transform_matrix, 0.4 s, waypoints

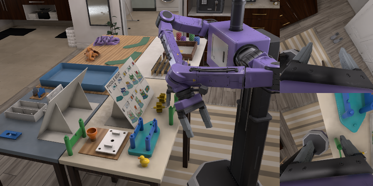R 372 64 164, 11 18 -98, 86 -52 0, 80. L 407 499 334, -23 52 -82, 91 42 1, 80. Base. Camera 702 1267 963, -10 -86 -50, -99 16 -7
right matrix: 0.505 0.856 0.111 0.372 0.837 -0.517 0.178 0.064 0.210 0.003 -0.978 0.164; gripper: 0.080
left matrix: -0.345 0.910 -0.232 0.407 0.746 0.415 0.520 0.499 0.569 0.006 -0.822 0.334; gripper: 0.080
base: 0.000 0.000 0.000

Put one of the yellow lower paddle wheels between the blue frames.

right matrix: 0.286 0.950 0.127 0.401 0.870 -0.313 0.380 -0.084 0.401 0.002 -0.916 0.136
left matrix: -0.345 0.910 -0.232 0.408 0.746 0.415 0.520 0.498 0.570 0.006 -0.822 0.334
